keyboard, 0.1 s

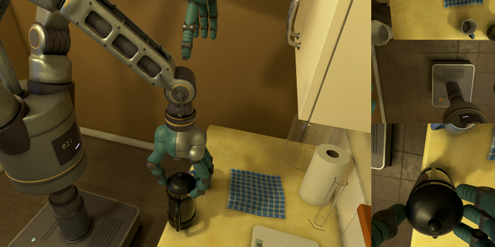R -11 646 566, 0 100 -1, 99 0 -14, 92, tips 0 -58 232, 37 49 234, 0 62 234, -37 48 234. L 43 309 943, 0 100 0, -31 0 -95, 202, tips 0 120 232, 37 -117 234, 0 -117 234, -37 -117 234. Camera 855, 1 59 81, 100 -1 0

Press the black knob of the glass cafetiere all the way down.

R> f1 x15
